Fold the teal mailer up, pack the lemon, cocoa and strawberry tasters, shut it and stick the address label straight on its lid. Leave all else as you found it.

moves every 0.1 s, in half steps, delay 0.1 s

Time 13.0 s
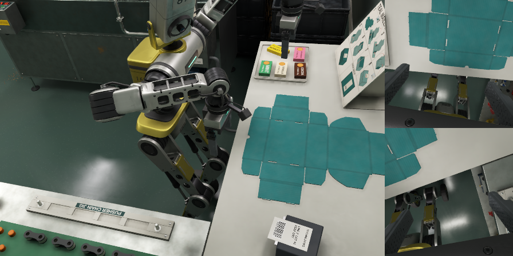C545 R504699435500600500463500407110e432647424 L566677517500600500463500407110e536635582

R498500499 L499500496
L499500498
hold
hold
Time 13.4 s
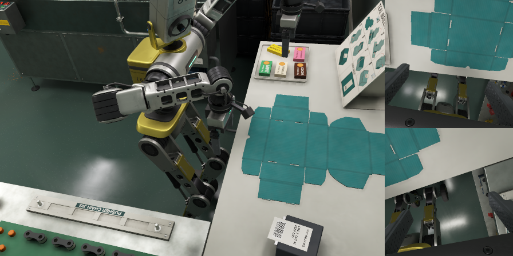C545 R504699435500600500464500407110e433647423 L565677517500600500463500407110e536635582

hold
R499500498
R500500494501502498500
R500498485503506495500
R499496475505510494500
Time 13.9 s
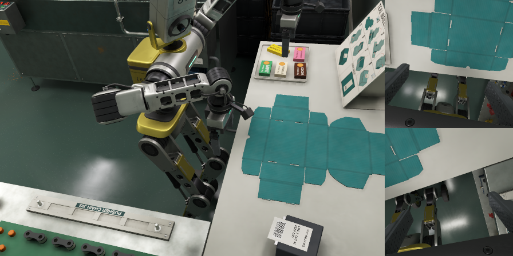C545 R504699433502600501462502408110e431649423 L566677517500600500464500407110e536635582

R497496463508512491500e479522492
R497498453509516487500e471532488
R495502447513518486500e468540484
R493510440514520485500e468550482
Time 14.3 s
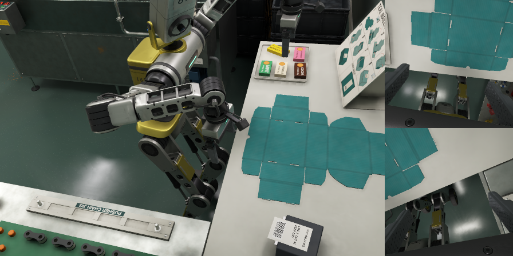C545 R503699422513599509451514414110e426656420 L565677517500600500464500407110e536635582

R493518435516522485500e470560482
R495526433518522484500e475568480
R497536434522520483500e481578478
R501550439523518485500e493588477
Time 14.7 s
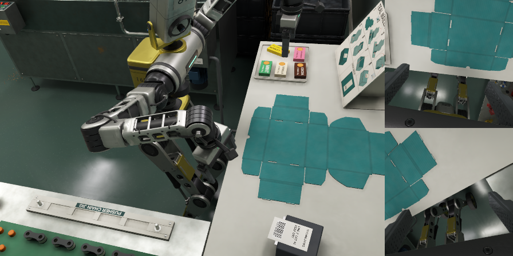C545 R502704409526595519442531425110e420671416 L565677517500600500464500407110e536635582

R510564449524516489500e504588480
R524576460526514490500e519586480
R538584474527508492500e534592482
R553588490524502495500e554590484
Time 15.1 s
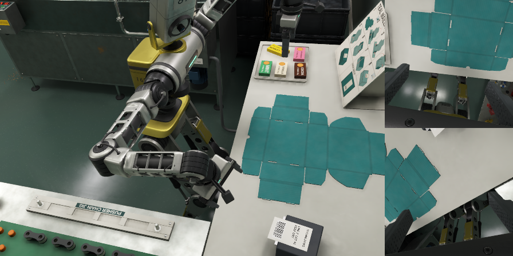C545 R507720400536587535438550439110e424691411 L565677517500600500463500407110e536635582

R569588507520498498500e569576488
R582582524517492501500e584568494
R591574540513486502500e596556499
R599564552507482504500e606540504
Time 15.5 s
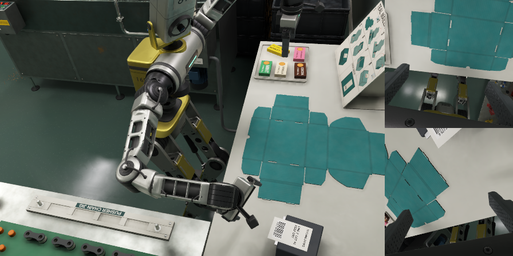C545 R524738405533581549442558443110e442706410 L565677517500600500464500407110e536635582

R601550560500480506500e611520509
R601536566494478508500e613506517
R597524567488476508500e611492523
R592512563481474508500e609478530
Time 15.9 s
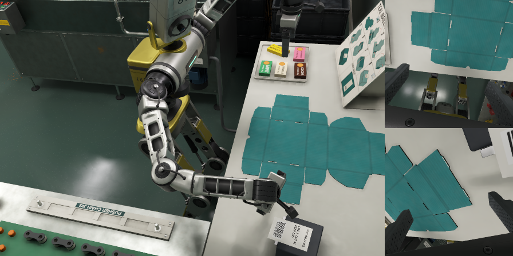C545 R546747419519584551449553432110e467708413 L566677517500600500464500407110e536635582

R583500555477476507500e602466534
R574490545473478506500e595460539
R565486535471480507500e581456543
R558482527468482505500e569454544
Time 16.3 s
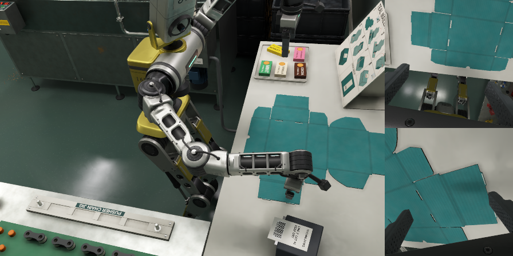C545 R563746429506593536460535415110e488700422 L566677517500600500464500407110e536635582

R551478516468484503500e561458544
R542476508471488502500e547458540
R534476502473490502500e540464536
R529476500475492501500e531466535
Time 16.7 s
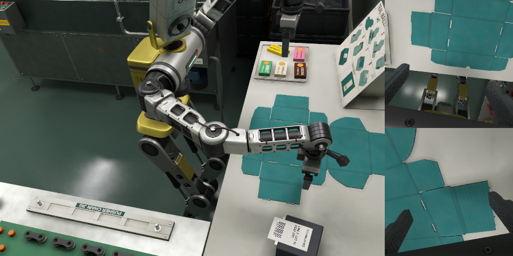C545 R573740431501599512469512405110e500691431 L566677517500600500464500407110e536635582

R525478499480494502500e524472532
R518480497484496501500e518478524
R512486499487496500500
R508492498
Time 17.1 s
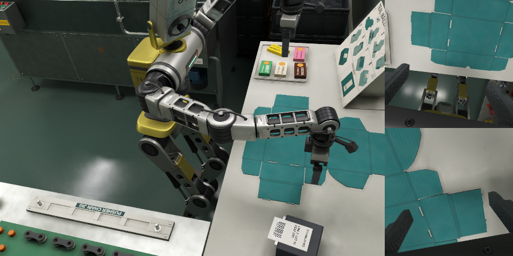C545 R576736431500600501472501404110e505686437 L565677517500600500464500407110e536635582

hold
R500500500500500500500
hold
hold
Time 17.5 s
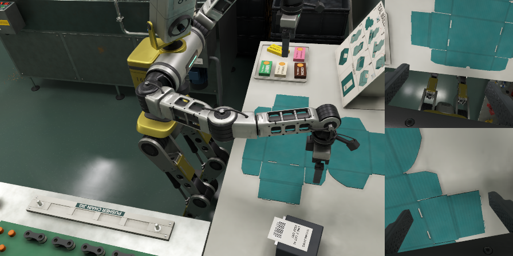C545 R577736431500600500473500404110e505686437 L566677517500600500464500407110e536635582

R500506500500500500460 L518536505500498500460
R500514500500500500460 L539576511500498500460
R500522500500500500460 L557608516500496500460e538536516
R500526500500500500460 L564622521500496500460e539542513
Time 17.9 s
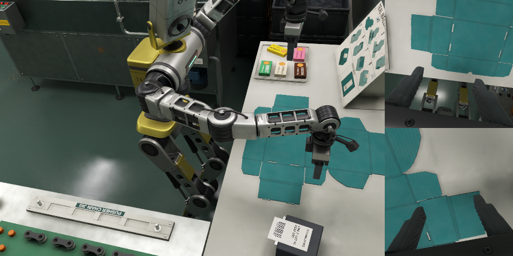C545 R577739431500600500473500404039e505687437 L575695520500600500466500406048e541640584

R499530498500500500460 L564628521500496500460e545554510
R500536500500500500470 L566630520500494500467e551572510
R500538500 L569630521e547576505
R500536500 L569630521499496498500e542580502
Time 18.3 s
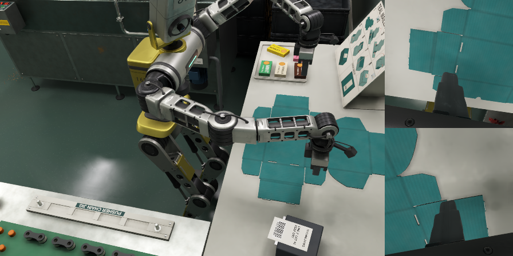C545 R577746431500600500473500404000e505690436 L588720524499600500468500405000e552655585

R500532500 L567628522499494498500e539586497
R500528500 L564626521
R500522500 L557610516500496500500
R500516500 L545586512499496498500
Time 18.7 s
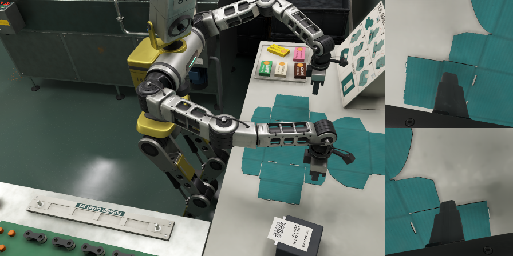C545 R577753431500600500473500404000e505694436 L602749529499600500472500404000e559673583

R500508500 L525548507
hold
L502498499
hold
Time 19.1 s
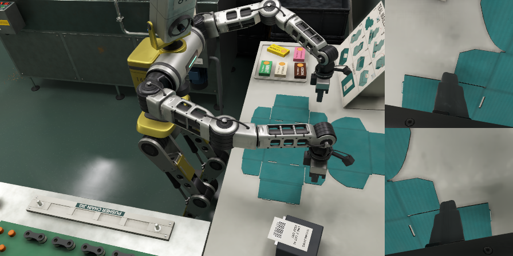C545 R577753431500600500473500404000e505694437 L604753529500600500473500404000e560677582

hold
hold
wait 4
R500532506 L498530499
R499562511 L494560500
